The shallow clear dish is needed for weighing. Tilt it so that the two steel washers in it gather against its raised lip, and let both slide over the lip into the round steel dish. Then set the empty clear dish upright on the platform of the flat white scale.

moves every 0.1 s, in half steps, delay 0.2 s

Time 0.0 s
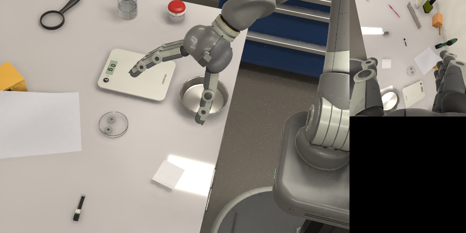C555 R499734436442576470421459546152t500408676i530590678m500590678r470590678e612710517

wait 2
R496504499
R490508497498500499500
R485514496497500497500
R480518493497500497500e490492497
R475524492496502499500e489488494
R472530490494502498500e484490494
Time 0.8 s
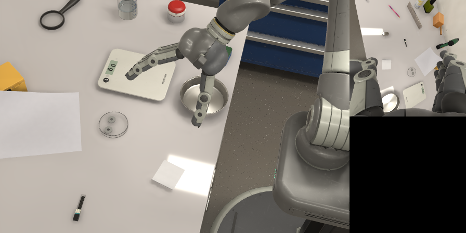C555 R497737435444576468421460546152t500408676i530590678m500590678r470590678e610710517

R468536489493502496500e478490495
R463542488493502496500e474488494
R462546489493504496500e472488493
R459552490493504496500e471486491
R458556491493506496500e471486491
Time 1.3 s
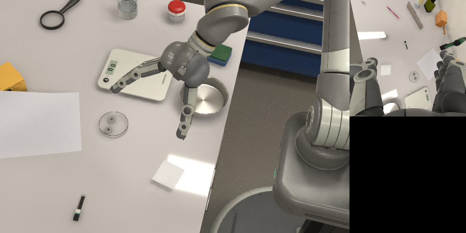C555 R487747432445576465420466550152t500408676i530590678m500590678r470590678e605707516

R460560492490508497500e469484487
R460564495490508497500e470484486
R462568499490508497500e469482484
R462570502491510498500e468482482
R465570507491512498500e468480479
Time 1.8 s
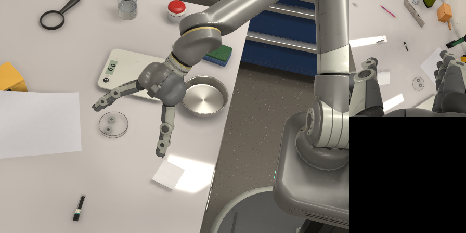C555 R476763430447575462422474557152t500408676i530590678m500590678r470590678e595702512

R470570511491512498500e469480477
R470570517493512499500e469480477
R472568524493514499500e471480476
R476562529494514501500e473478473
R479558535496514502500e475476471
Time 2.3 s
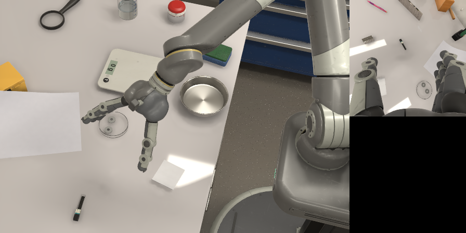C555 R466783433444573461428481567152t500408676i530590678m500590678r470590678e586698507

R484554538496516502500e477476471
R485548543495516503500e479478469
R487540547496514505500e482478469
R490534549498514506500e482478469
R492528550498514506500e483478470
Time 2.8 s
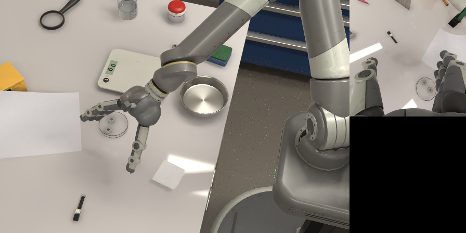C555 R461798444438570465439484577152t500408676i530590678m500590678r470590678e578693501

R493522549501512506500e483480470
R496516549501512506500e486480470
R497510547499512507500e489482473
R499506546499510507500e490484474
R498504543501508506500e491486477
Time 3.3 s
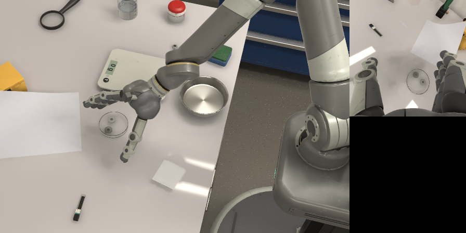C555 R459805458430566472449482584152t500408676i530590678m500590678r470590678e574689494

R499502536501508506500e493488481
R500498531501506506500e494490482
R501498527502506504500e496490483
R499498523502504504500e497492487
R500498516500502503500e496494492
